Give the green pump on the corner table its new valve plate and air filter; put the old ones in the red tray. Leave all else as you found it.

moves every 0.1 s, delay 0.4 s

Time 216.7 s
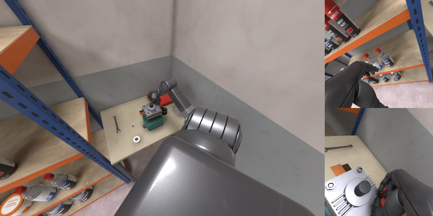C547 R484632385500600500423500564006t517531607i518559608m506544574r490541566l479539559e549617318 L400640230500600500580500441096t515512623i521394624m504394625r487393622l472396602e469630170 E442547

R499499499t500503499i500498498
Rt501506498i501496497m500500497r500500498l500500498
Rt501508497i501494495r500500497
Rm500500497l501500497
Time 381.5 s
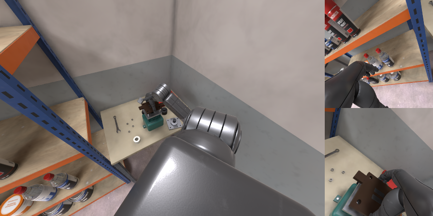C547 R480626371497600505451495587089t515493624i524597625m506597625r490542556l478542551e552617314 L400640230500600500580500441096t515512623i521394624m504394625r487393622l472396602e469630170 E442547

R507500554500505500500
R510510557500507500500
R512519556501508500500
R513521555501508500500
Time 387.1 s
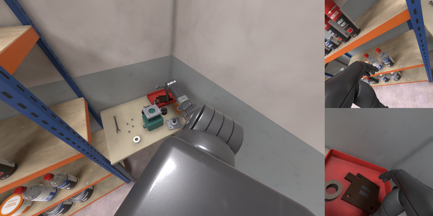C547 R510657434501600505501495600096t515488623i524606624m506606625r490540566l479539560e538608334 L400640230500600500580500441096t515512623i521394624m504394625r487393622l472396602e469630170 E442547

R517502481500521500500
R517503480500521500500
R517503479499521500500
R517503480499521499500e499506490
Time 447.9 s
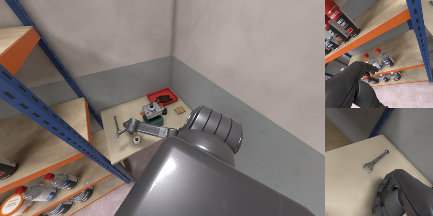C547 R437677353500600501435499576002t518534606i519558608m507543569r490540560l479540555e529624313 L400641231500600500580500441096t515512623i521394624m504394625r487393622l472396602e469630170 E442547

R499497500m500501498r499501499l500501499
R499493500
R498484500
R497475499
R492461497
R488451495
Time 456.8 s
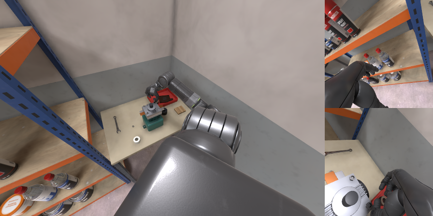C547 R475628393500600500421500561012t518528606i518566608m506543574r490540566l479539559e555601333 L400640230500600500580500441096t515512623i521394624m504394625r487393622l472396602e469630170 E442547

R451533483501520500500
R458534470501521500500
R469533457501520500500
R479531449501519500500
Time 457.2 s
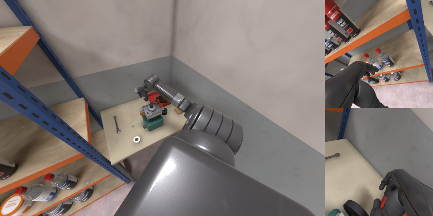C547 R458637396500600499436501577012t518528606i518566608m506543574r490540566l479539559e537606335 L400641230500600500580500441096t515512623i521394624m504394625r487393622l472396602e469630170 E442547

R487530447501519500500
R490531449500518500500
R493536459500513500500
R495541471
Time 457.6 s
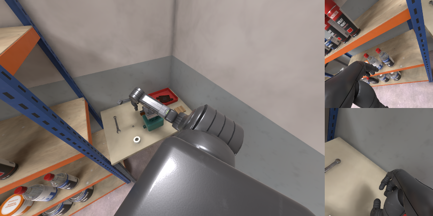C547 R445650382500600500458500591012t518528606i518566608m506543574r490540566l479539559e525617325 L400641230500600500580500441096t515512623i521394624m504394625r487393622l472396602e470630170 E442547

R497538484
R499529494
R500515499
R500506500
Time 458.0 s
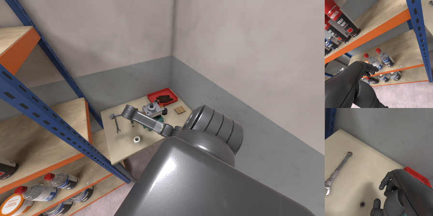C547 R442664366500600500475500597012t518528606i518566608m506543574r490540566l479539559e521624311 L400641231500600500580500441096t515512623i521394624m504394625r487393622l472396602e469630170 E442547

hold
hold
hold
hold
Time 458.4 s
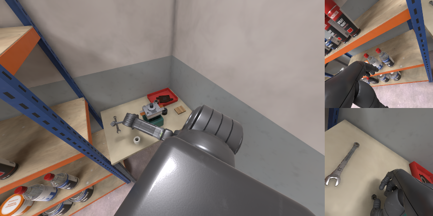C547 R442671364500600500475500597012t518528606i518566608m506543574r490540566l479539559e521625309 L400641230500600500580500441096t515512623i521394624m504394625r487393622l472396602e469630170 E442547

hold
R500499501
hold
R500499501
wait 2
R500505500500502500500
R500512500500504500500
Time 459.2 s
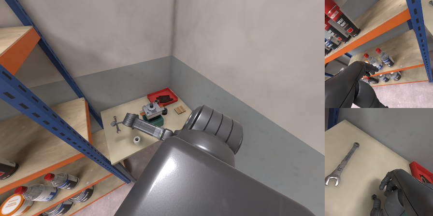C547 R442671364500600500475500597012t518528606i518566608m506543574r490540566l479539559e521625309 L400641230500600500580500441096t515512623i521394624m504394625r487393622l472396602e469630170 E442547

R499514500
R499511500
R499505500
hold
R500500500
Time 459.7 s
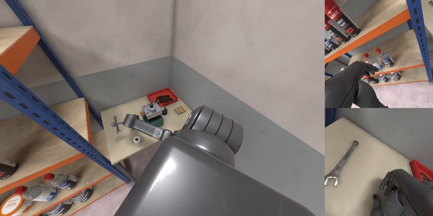C547 R442675365500600500478500598012t518528606i518566608m506543574r490540566l479539559e520626308 L400641230500600500580500441096t515512623i521394624m504394625r487393622l472396602e469630170 E442547

hold
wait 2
R499500500
Rt500505500i500495500
hold
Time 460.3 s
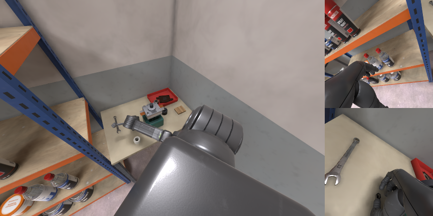C547 R442677365500600500478500598012t518528606i518566608m506543574r490540566l479539559e520626308 L400641230500600500580500441096t515512623i521394624m504394625r487393622l472396602e469630170 E442547

Ri501495500
Ri501495500
Rt500501500i501495500
Rt500501500i500495500
Rt500503500i500495500
R500500500t500500499i500499499
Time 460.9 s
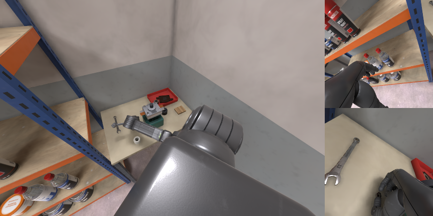C547 R442677365500600500478500598005t518532606i518562608m506543574r490540566l479539559e520626308 L400641230500600500580500441096t515512623i521394624m504394625r487393622l472396602e469630170 E442547

R500501500t501502498i501497497m500500498r500500498l500501498
Rm500500497r500500497l500500497
Rt500504498i500496498
R500501499m500500497r500500497l501500498
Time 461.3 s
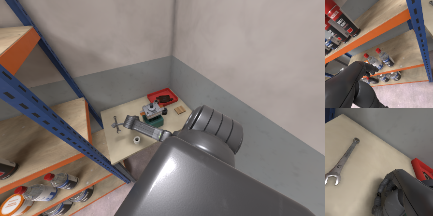C547 R442677365500600500478500598002t517533607i518557609m506543574r490540566l479539559e520626308 L400641231500600500580500441096t515512623i521394624m504394625r487393622l472396602e469630170 E442547

Rt499503499m500500497r500500497l501501498
Ri501495498m500500497l501501498
Rm500500497r500500497l500500498
Rm500500497l500500498
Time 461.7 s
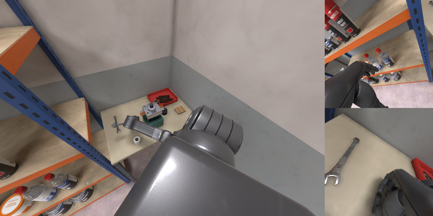C547 R442677365500600500478500598002t518534606i518558608m506543571r490540563l479539557e520626308 L400641231500600500580500441096t515512623i521394624m504394625r487393622l472396602e469630170 E442547

hold
Rm500501498r500501498l500501499
hold
hold
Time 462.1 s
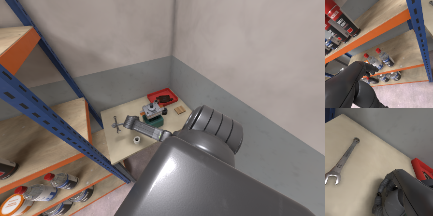C547 R442677365500600500478500598002t518534606i518558608m506543567r490540560l479540554e520626308 L400641231500600500580500441096t515512623i521394624m504394625r487393622l472396602e469630170 E442547

R500497500
R499493500
R498485500
R495477499
R490464498
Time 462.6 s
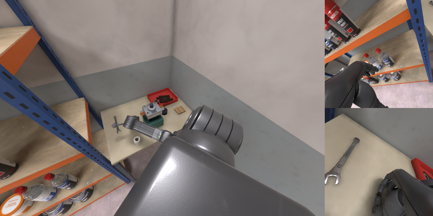C547 R442677365500600500478500598002t518534606i518558608m506544565r490541558l478541553e520626308 L400641231500600500580500441096t515512623i521394624m504394625r487393622l472396602e469630170 E442547

R485455497
R486446497
R494444498500501500500
R510445500e500494513
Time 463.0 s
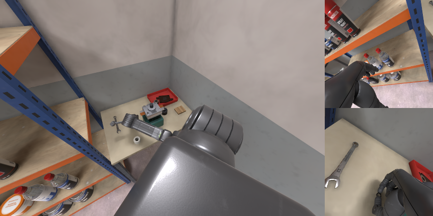C547 R440666364500600500478500598003t517534606i519557608m506544565r490541558l478541553e519625308 L400641230500600500580500441096t515512623i521394624m504394625r487393622l472396602e469630170 E442547

R525450502500502500500
R538456504500503500500
R545462504500504499500
R548467505500504499500
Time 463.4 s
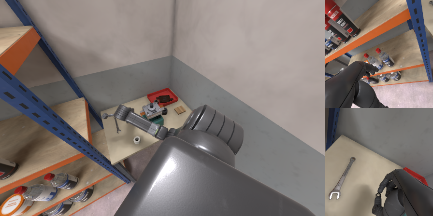C547 R439648363500600500479500598003t517534606i519557608m506544565r490541558l478541553e515624312 L400641230500600500580500441096t515512623i521394624m504394625r487393622l472396602e470630170 E442547

R549468505499503499500
R550469506499503500500
R550469506500503500500
R550470505500503499500
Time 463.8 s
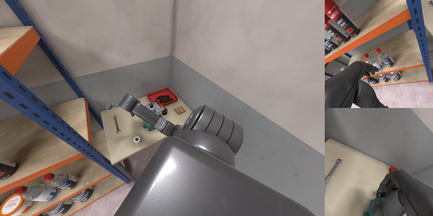C547 R454633365500600501483499599003t517534606i519557608m506544565r490541558l478541553e523622315 L400641230500600500580500441096t515512623i521394624m504394625r487393622l472396602e469630170 E442547

R550471505500503499500
R552479506500503499500e532493500
R549492506500503500500e534497491
R534515504e530503478
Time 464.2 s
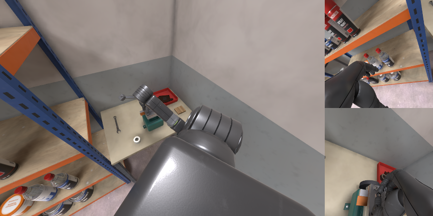C547 R474621367499600501487499599003t517534606i519557608m506544565r490541558l478541553e534621317 L400641230500600500580500441096t515512623i521394624m504394625r487393622l472396602e469630170 E442547

R516534501e521507471
R503538500500501499500e514507473
R499528499
R498514500
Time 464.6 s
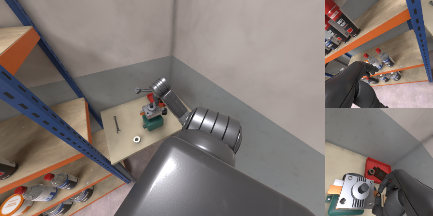C547 R492617370499600501491499600003t517534606i519557608m506544565r490541558l478541553e546619314 L400640230500600500580500441096t515512623i521394624m504394625r487393622l472396602e469630170 E442547

hold
hold
hold
R498499499
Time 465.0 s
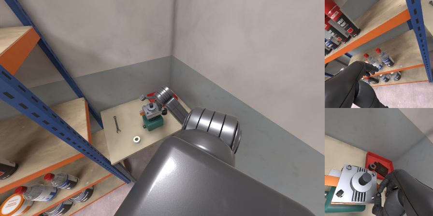C547 R494629370500600500492500600003t517534606i519557608m506544565r490541558l478541553e550622306 L400640231500600500580500441096t515512623i521394624m504394625r487393622l472396602e469630170 E442547

R497500499
R497501499
R498503500
R498503500
R499503500
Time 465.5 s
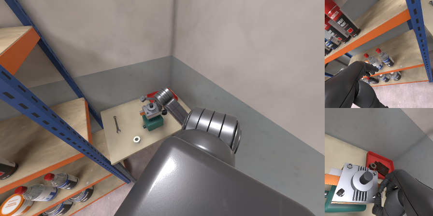C547 R493629369500600501492499600003t517534606i519557608m506544565r490541558l478541553e550622306 L400640230500600500580500441096t515512623i521394624m504394625r487393622l472396602e469630170 E442547

hold
R499501500
hold
hold
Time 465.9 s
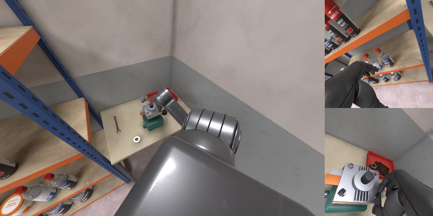C547 R493630370500600501492499600003t517534606i519557608m506544565r490541558l478541553e550622305 L400640230500600500580500441096t515512623i521394624m504394625r487393622l472396602e469630170 E442547

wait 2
Ri501497499r500501500
Rt500501500i500499500
Rt500499500i500501500r500499500
Rt500498500r500499500
Rt500497501i500503500
Rt500497500i499503500
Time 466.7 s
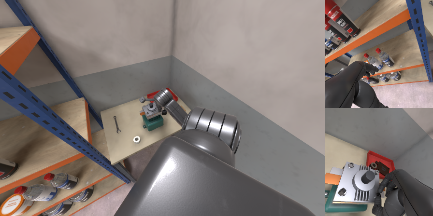C547 R493631370500600501492499600004t517533606i519558608m506544565r490541558l478541553e550622305 L400640231500600500580500441096t515512623i521394624m504394625r487393622l472396602e469630170 E442547

Rt500495501i499507500m500499504r500500503l500500502
Rt500497500m500500506r500500504l500500503
Rt500499500m500499507l500499503
Rm500500505l500500503
Rm500500503r500500502l500500502
Rm500500502l500500502
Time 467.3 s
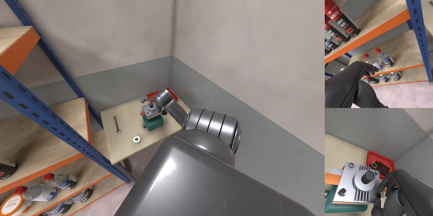C547 R493631370500600501492499600010t517528607i518563608m506544567r490541559l478541554e550622305 L400640230500600500580500441096t515512623i521394624m504394625r487393622l472396602e469630170 E442547

Rr500500502
Rr500500502
Rl501500501
Rr500500502
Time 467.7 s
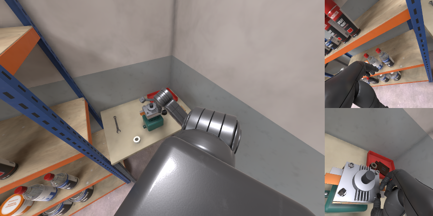C547 R493631370500600501492499600011t517528607i518566608m506543574r490541564l478540558e550622305 L400640230500600500580500441096t515512623i521394624m504394625r487393622l472396602e469630170 E442547

hold
Rl500499501
R498499499
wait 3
R499491500
R499482500
R498478500
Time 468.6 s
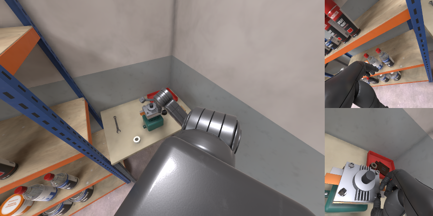C547 R493631369500600501492499600011t517528607i518566608m506543574r490541566l479539560e550622305 L400640230500600500580500441096t515512623i521394624m504394625r487393622l472396602e469630170 E442547

R498480500
R499488500
hold
hold
hold
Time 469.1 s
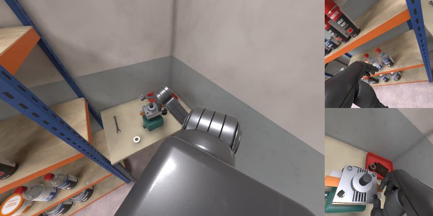C547 R493625369500600501492499600011t517528607i518566608m506543574r490541566l479539560e548621309 L400640230500600500580500441096t515512623i521394624m504394625r487393622l472396602e469630170 E442547

Rt500499501i499501502
Rt501493508i498509510
Rt501479517i497524517
Rt501470516i498532513
Rt498469508i500526505
Rt498479500i501513500
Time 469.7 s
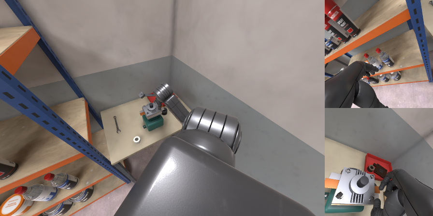C547 R493623369500600501492499600014t517527609i517568612m506543574r490541566l479539560e548621310 L400640230500600500580500441096t515512623i521394624m504394625r487393622l472396602e469630170 E442547

Rt497489498i501507499
Ri500504499
hold
hold
